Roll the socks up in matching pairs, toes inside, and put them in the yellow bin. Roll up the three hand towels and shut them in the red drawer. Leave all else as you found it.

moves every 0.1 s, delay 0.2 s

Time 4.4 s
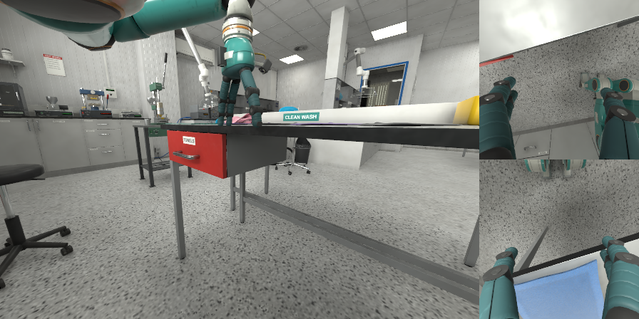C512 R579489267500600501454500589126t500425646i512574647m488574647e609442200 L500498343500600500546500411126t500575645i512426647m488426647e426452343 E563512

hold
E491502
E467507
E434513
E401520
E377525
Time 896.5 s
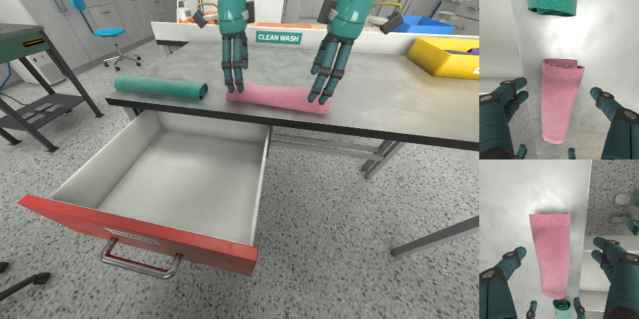C548 R544540346492599512478510403103t500439645i512560647m488559647e577455275 L502542361512599508521490597098t500558645i512443646m488443647e448460303 E512548

R499521507498500501500 L506517503
R500522505498500501500 L504517503
R500519503498500500500 L502515502500500501500
R499515501 L501512501499500501500
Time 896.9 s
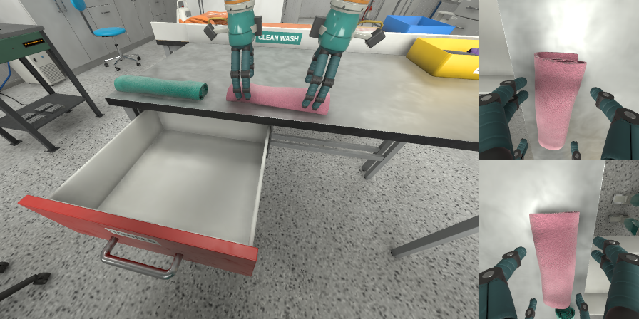C548 R544547350491599508479506402103t500439645i512560647m488559647e568466277 L506548363512599506521492597098t500558645i512443646m488443647e457468301 E512548

R500509500 L500507501
R500504500500500500500 L500503500
hold
hold
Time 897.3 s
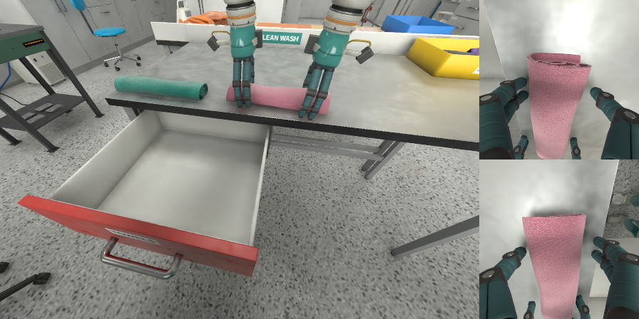C548 R544553351491599506479504402103t500439645i512560647m488559647e562474277 L507553363511599505521493597098t500558645i512443646m488443647e463475298 E512548

Rt500501500m500499500 Lt500498500i500501500m500501500
R500499500t500510500i500491500m500491500 L500501499t500490500i500510500m500509500
Rt500512500i500488500m500488500 L500501498499500500500t500487500i500513500m500512500
Ri500488500m500488500 L499501498t500490500i500513500m500512500
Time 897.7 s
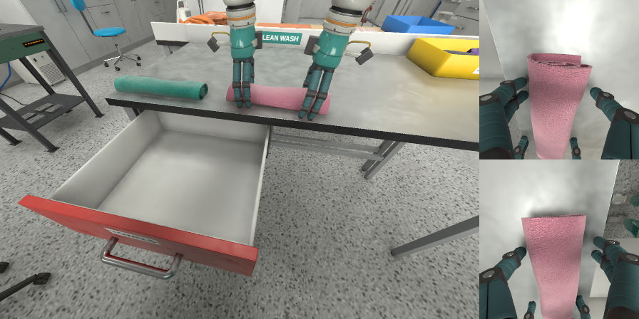C548 R544554351491599506479504402102t500440645i512560647m488559647e561474277 L506553363511599505521493597097t500557645i512443646m488444647e463475298 E512548

R500500500499500500500t500506500i500488500m500488500 L500501498499500500500t500494500i500513500m500512500
Rt500504500i500488500m500488500 L500501499499500500500t500497500i500513500m500512500
Rt500504500i500488500m500488500 L500501499498500500500t500496500i500512500m500512500
Rt500506500i500488500m500488500 L500501500t500494500i500512500m500512500e521511490
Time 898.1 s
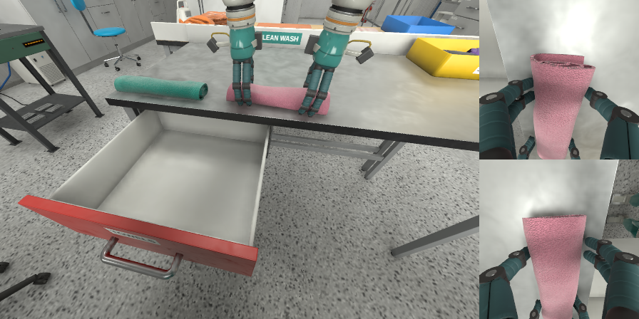C548 R544553351491599505479503402077t500451646i512545647m488545647e560474277 L506554362511599504521494598070t500546645i512458646m488458647e463475299 E512548

Rt500508500i500488500m500488500e496501500 L500501500499500500500t500491500i500512500m500512500e526514486
R500501499t500509500i500488500m500488500 L500501499499500501500t500488500i500512500m500512500e516509491
R500502499499500500500t500512500i500488500m500488500 L500502498t500488500i500510500m500510500e503503499
Rt500512500i500495500m500495500 Lt500488500i500504500m500505500e497499502
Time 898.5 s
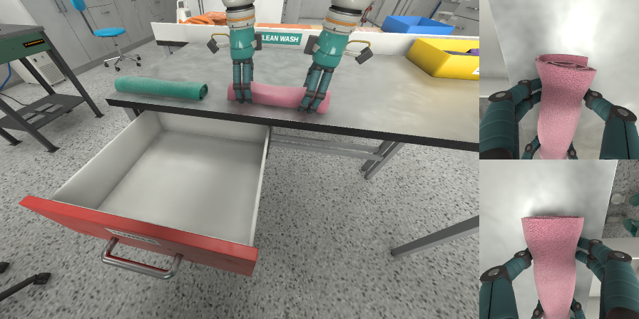C548 R544554351491599505479503402056t500458646i512532647m488531647e559475277 L506554362511599501521496598050t500539645i512472646m488472647e470479295 E512548

Rt500512500i500494500m500495500 Lt500488500i500504500m500504500
Rt500512500i500495500m500496500 Lt500498499m500503499e493497504
Rt500502499i500497499m500497499 Lt500496498i500506499m500508498
Rt500505498i500493498m500493498 Lt500494498i500508499m500510498
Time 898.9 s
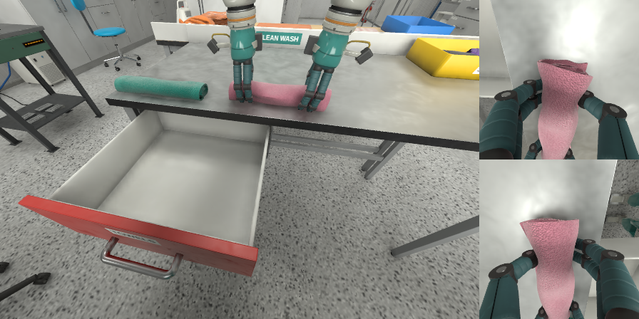C548 R544553351491599505479502402038t500469646i512524647m488524647e558476277 L506554361510599501521497598033t500527646i512477646m488477647e470479295 E512548

Rt500507498i500491498m500491498 L500500500
R500500500501500500500 L500500499
R500500499 L499500499501500499500t500494499i500505499m500505499
Rt500504499i500496499m500495499
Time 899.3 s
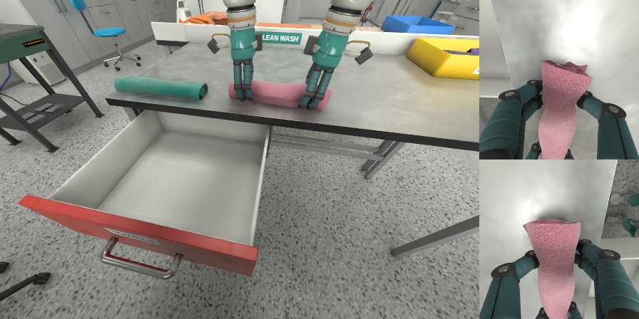C548 R544554351491599505479502402026t500475645i512518646m488518646e558475277 L506554361510599501521497598024t500524645i512482646m488484646e468478296 E512548

Rt500504499 Lt500494499i500504499m500504499
Rt500503500i500497500m500497500 Lm500504499
Rt500501500i500499500m500498500 L500500499501500500500t500497500i500502500m500503500
R500500500501500500500m500499500 Lt500499500i500501500
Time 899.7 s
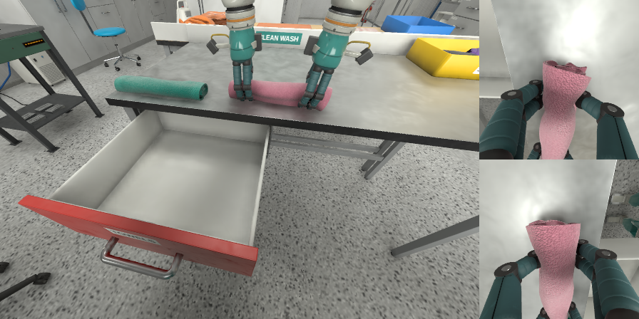C548 R544554350491599505479503402017t500479644i512514645m488513645e561474277 L506554361511599502521496598019t500522644i512485645m488486645e463475298 E512548

Rt500500501i500499500m500499500 Lm500502500
R501500499t500499500 L500501499t500499500i500501500
Ri500500501 L500501499501500500500t500499500
R500500500501500500500m500499500 Lt500499500m500501500
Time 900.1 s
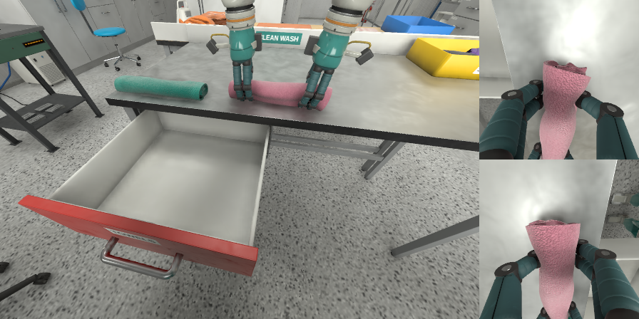C548 R544554350490599506479504402018t500478645i512514646m488514646e563473277 L506554361511599503521495598020t500522645i512485646m488486646e461474299 E512548

Lt500499500i500500501
hold
Lt500499500
hold
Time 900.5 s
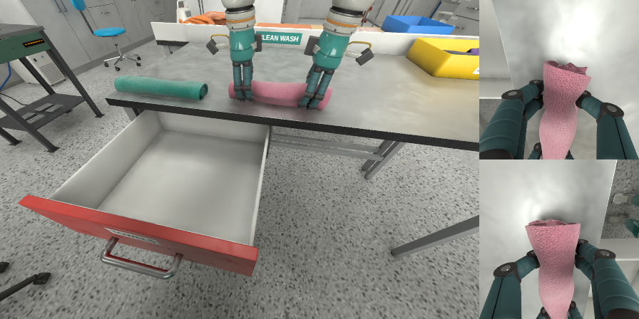C548 R544553350490599507479505402020t500477645i512514647m488514646e564472277 L506554361511599504521494598021t500523646i512485647m488486646e459473300 E512548

hold
Rt500500501m500500501
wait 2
Rt500501500
Rm500498500 L500500500
R500497500501500499500m500498499 L500497499
R500493500 L500493499
R500488500 L500488499
R499485499 L500485499501500500500e492483504
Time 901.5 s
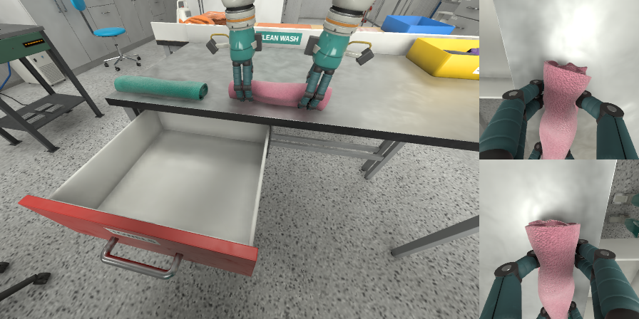C548 R544553350491599508479505402021t500476646i512514647m488514647e565471277 L506554360511599503521494598021t500524646i512485647m488486646e459473300 E512548

R499485499501500500500 L499484498e491481504
R500485499 L499485497e491484503
R500486498 L500486496e491486502
R499486496 L499486495e491486502
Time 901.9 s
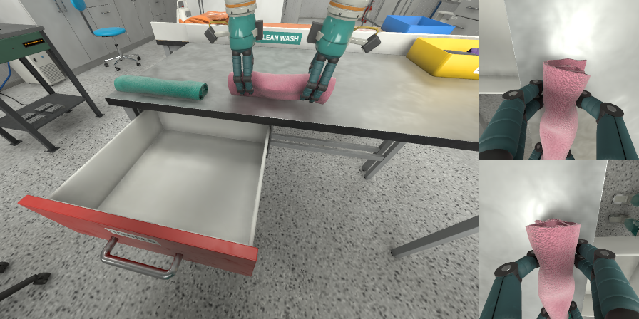C548 R543547350491599509479507402020t500476646i512514647m488514647e568466277 L506548360511599505521493597021t500523646i512485647m488485647e455466302 E512548

R499486495 L499486494e490486501
R499486493 L498486494e490485501
R498487492 L498488492e490486500
R498487491 L498486491
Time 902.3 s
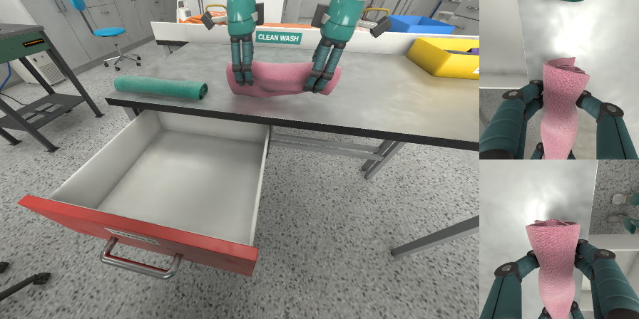C548 R543541348491599509479507403020t500476646i512514647m488514647e572459276 L506541358511599505521493597021t500523646i512485647m488485647e451460303 E512548

R497487490 L498486490
R497489489e508483496 L498488489
R498490491e506485497 L498491491
R499493493 L498493493
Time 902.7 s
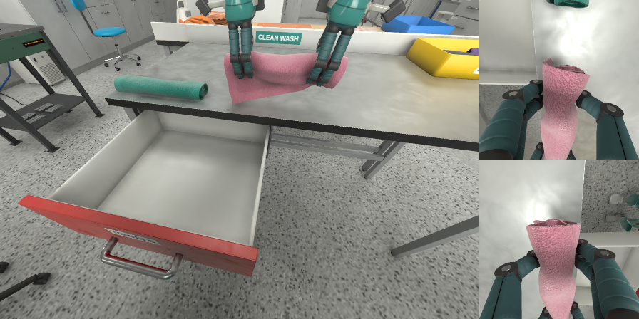C548 R542535344491599509479507403020t500476646i512514647m488514647e577453275 L505536354511599505521493597021t500523646i512485647m488485647e447453303 E512548

R499497496
R500499499
hold
hold
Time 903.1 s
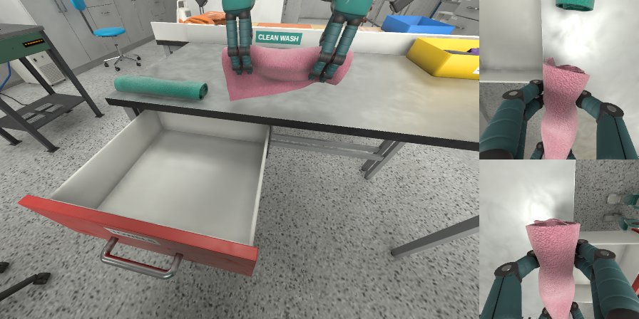C548 R542532341491599509479507403020t500476646i512514647m488514647e579448274 L504532351511599505521493597021t500523646i512485647m488485647e444449303 E512548

hold
L500500499
hold
hold
hold
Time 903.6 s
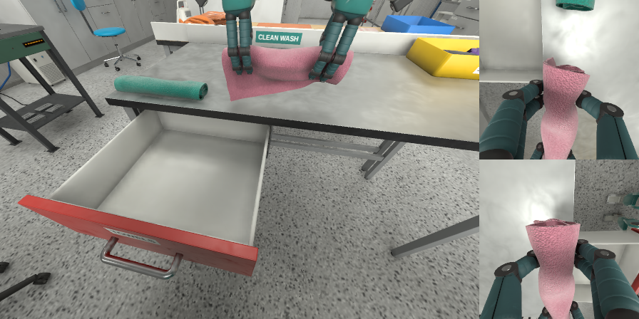C548 R542532341491599509479507402020t500476646i512514647m488514647e579448274 L504533351511599504521493598021t500523646i512485647m488485647e444450303 E512548

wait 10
R499499494 L499499493
R497498486 L497498485
R495498477499500500500 L495498477499500500500
R495498471 L495498471e486485497
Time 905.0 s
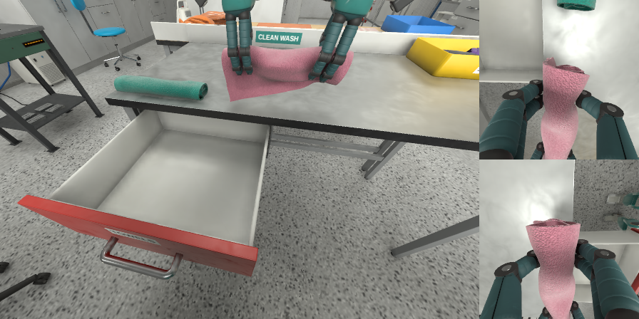C548 R541532340491599508479506402020t500476646i512514647m488514647e579448273 L504533350511599504521493597021t500523646i512485647m488486647e443449303 E512548

R495499468498500500500 L495499468498500500500e487484496
R495499468498500501500 L494499467498500501500e488486496
R495501468498500501500 L494502467497500501500e489489497
R495502469e507487494 L495502468
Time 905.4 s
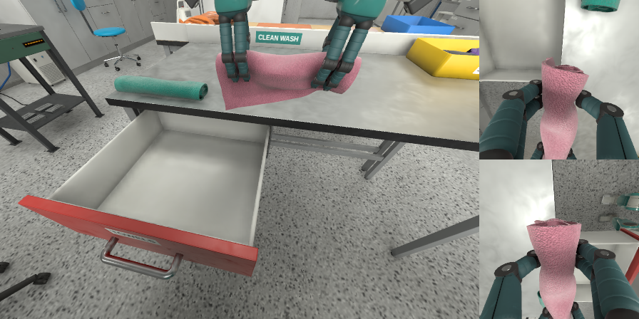C548 R539532328491599507479505402020t500476646i512514647m488514647e585442270 L502532338511599503521494598021t500523646i512485647m488486647e437443302 E512548

R495504469498500500500e505488494 L496504469498500500500i500501499
R496505469e505491495 L496506469
R497509469498500500500e506494495 L496508468498500501500
R497511470e504496497 L497509470
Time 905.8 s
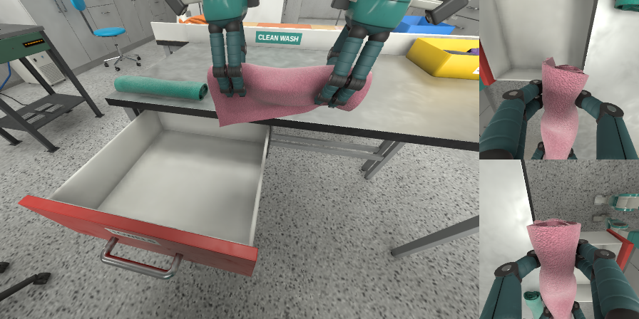C548 R537533314490599505479503402020t500476646i512514647m488514647e588436267 L500533324511599501521497598021t500523646i512485647m488485647e432438300 E512548

R497508476e502496497 L498508476
R498506482499500500500e502498498 L498507482499500500500
R499503492e501499499 L499503491
R500502497 L500502497
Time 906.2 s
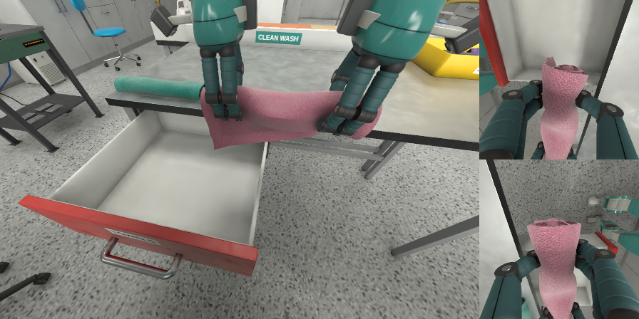C548 R536537301490599503478501402020t500476646i512514647m488514647e590434265 L498537311510600499521499598021t500523646i512485646m488485647e432436300 E512548

hold
hold
hold
hold
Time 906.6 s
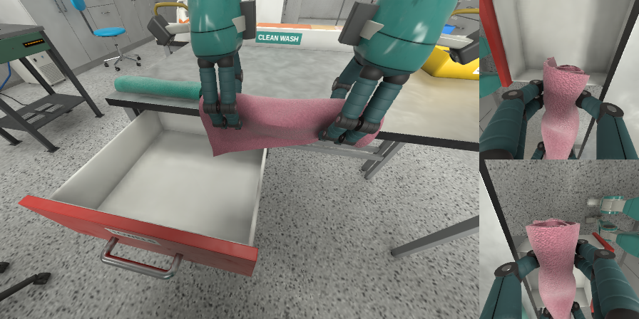C548 R535538299490599502478500402020t500476646i512514647m488514647e590434265 L498538309510599498521499598021t500523646i512485646m488485647e432436300 E512548

hold
B500503500
B501507500
B501512500
B501517500
B502522500
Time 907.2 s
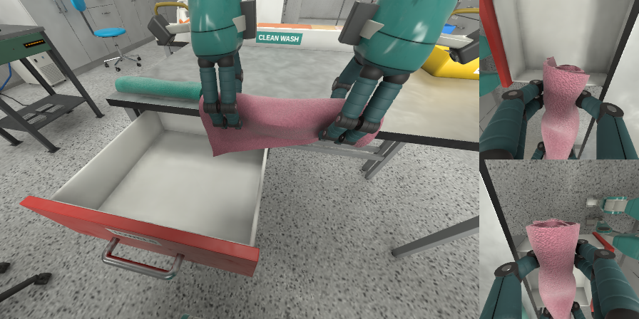C548 R535538299490599502478500402020t500476646i512514647m488514647e589434265 L498538309510600498521499598021t500523646i512485646m488485647e431436300 E512548

B502526500
L499500500 B502529500
B502532500
B503534500
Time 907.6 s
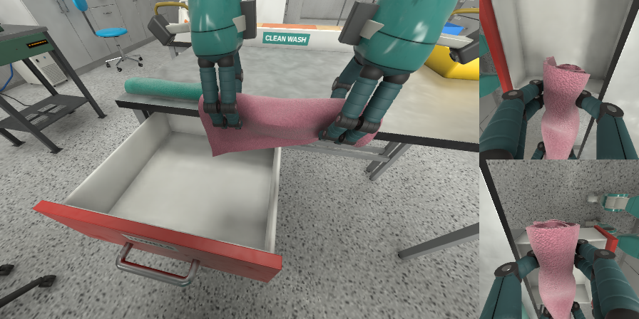C548 R535538299490599502478500402020t500476646i512514647m488514647e589434266 L498538309510599498521499598021t500523646i512485646m488485647e430436300 E512548

B503536500
B503537500
B502537500
B502536500
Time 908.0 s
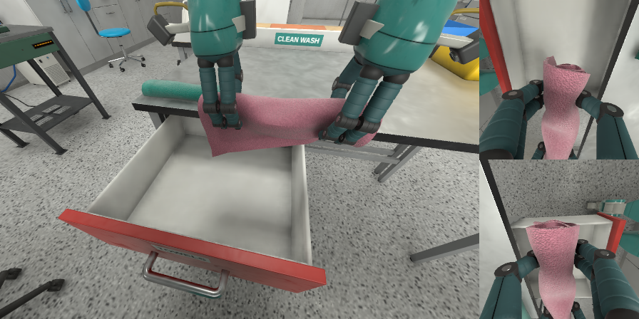C548 R535537299490599502479500402020t500476646i512514647m488514647e590434265 L498538309510599498521499598021t500523646i512485646m488485647e432436300 E512548

B502535500
B503533500
B503530500
B502526500
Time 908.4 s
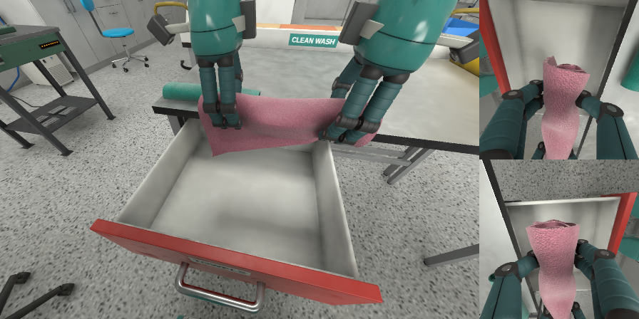C548 R535537299490599502478500402020t500476646i512514647m488514647e590434265 L498538309510599498521499598021t500523646i512485646m488485647e432436300 E512548

B501522500
B501518500
B501514500
B501509500
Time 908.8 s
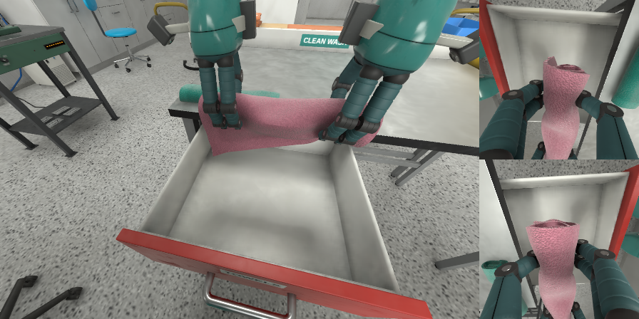C548 R535538299490599502478500402020t500476646i512514647m488514647e589434265 L498538309510599498521500598021t500523646i512485646m488485647e431436300 E512548

hold
hold
hold
hold
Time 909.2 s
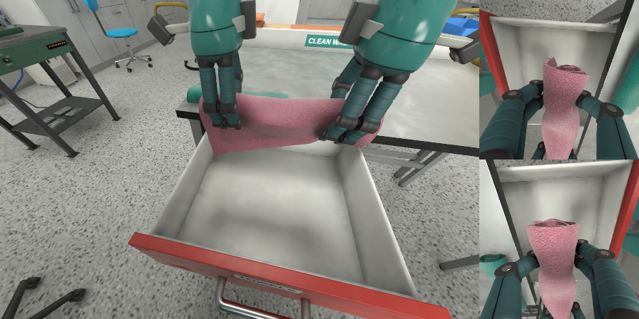C548 R535538299490600502478500402020t500476646i512514647m488514647e591434265 L498538309510599498521500598021t500523646i512485646m488485647e432436300 E512548

hold
E498501
E486510
E466523
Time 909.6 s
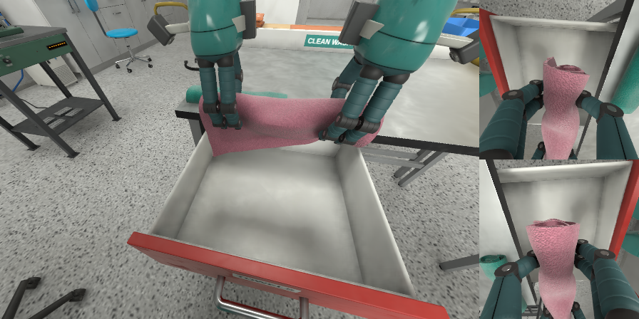C548 R535537299490599502479500402020t500476646i512514647m488514647e590434265 L498538309510599498521499598021t500523646i512485646m488485647e432436300 E512548

E451533
E455530
hold
hold
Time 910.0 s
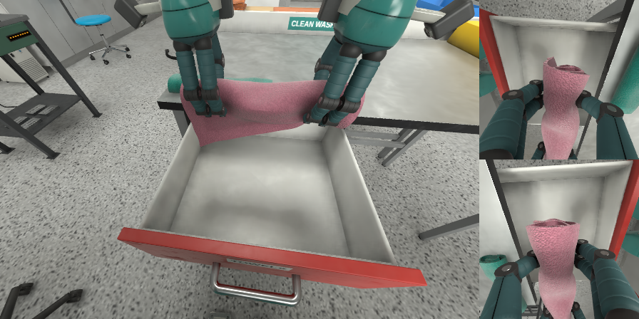C551 R530536302490599501486500401020t500476646i512514647m488514647e587433273 L491537309510599499513499599021t500523646i512485646m488485647e426435295 E507551

hold
hold
hold
hold
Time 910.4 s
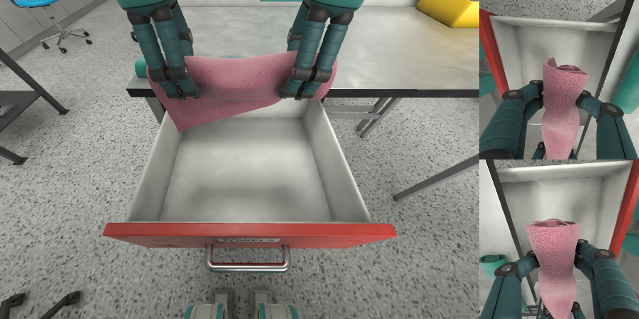C556 R520535307490599500499500400020t500476646i512514647m488514647e581431285 L481535309510599501500499600021t500523646i512485646m488485647e419433286 E500556

hold
R501511499 L501511499
R501523498 L502523497
R501529497 L502529496
R502527497e494515506 L502527498
R502526497e493514505 L501526497e508515505
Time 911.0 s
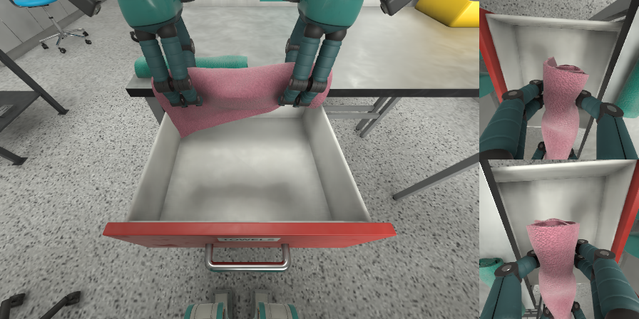C556 R520538306490599500499500400020t500476646i512514647m488514647e580434286 L482538308510599500500499600021t500523646i512485646m488486647e420437287 E500556

R501527497e494516505 L501526497e508515505
R501527497e494517504 L502527497499500499500e508517504
R502528495499500500500e495519504 L501528496e507520504
R502526497499500500500e496519503 L501526496499500500500
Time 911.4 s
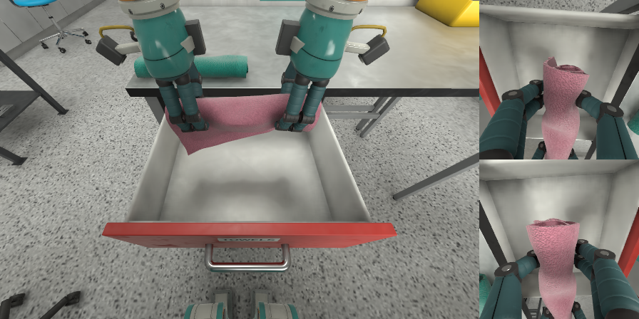C556 R521551305490599500499500400020t500476646i512514647m488513647e578441289 L483552307510599500500499600021t500523646i512485646m488486647e423444290 E500556

R501527496498500500500e496521503 L502527495
R501526496e496520503 L502526496498500500500
R501526495499500500500e496520502 L501525496
R501518496498500500500e497514501 L500518496499500500500
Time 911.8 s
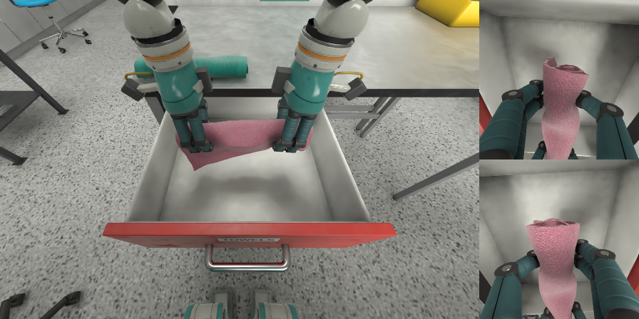C556 R522562303490599498499498400020t500476646i512514647m488514647e575450290 L483563305510599498501502600021t500523646i512485646m488486647e427453291 E500556

R501510496 L500510496499500500500
R500509493499500500500 L500509494498500500500
R500511491498500501500 L500511492498500500500
R500511492497500501500 L500511492498500500500
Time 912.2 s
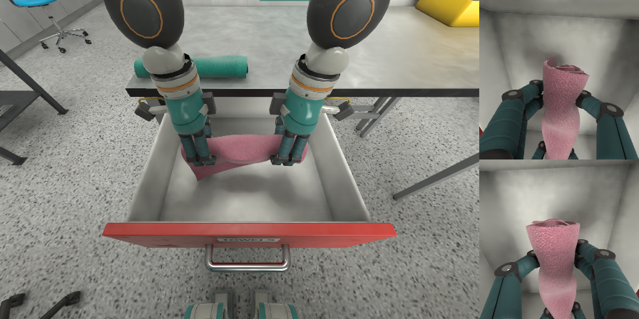C556 R522571302490599496499496400020t500476646i512514647m488513647e574456291 L483572303510599496501504600021t500523646i512485646m488486647e428459292 E500556

R500511492497500500500 L500511491497500500500
R500511490497500500500 L500510490497500500500
R499510489496500500500 L500509489496500500500
R499509488496500500500 L500509489496500500500
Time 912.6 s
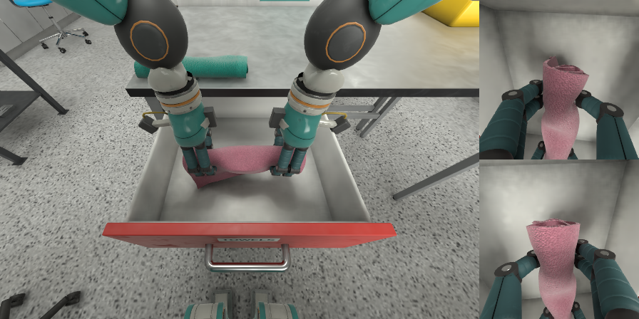C556 R522577298489599492499492400020t500476646i512514647m488513647e574461291 L483577299510599492501508600021t500523646i512485646m488486647e429464291 E500556

R500509488495500500500 L500509489495500500500
R501508489495500500500 L501508489495500500500
R501508488495500500500 L500509487495500500500
R500507487495500500500 L500508487495500500500
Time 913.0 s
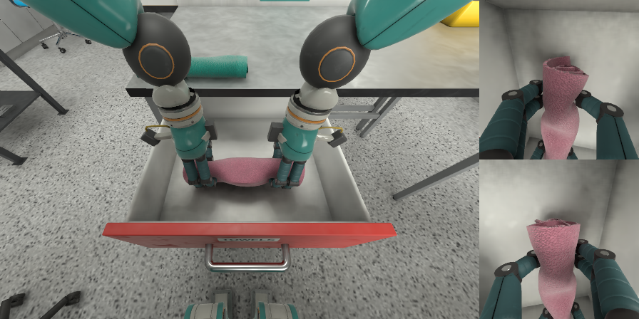C556 R522581293489598486500486401020t500477646i512514647m488513647e574466290 L483581294510598486501514599021t500523646i512485646m488486647e428468291 E500556

R500507487494500500500e499509499 L500507488495500500500
R500507488494500500500 L500507488494500500500
R500508488494500500500 L500507488493500500500
R500507487494500500500 L500507487494500500500e500509498
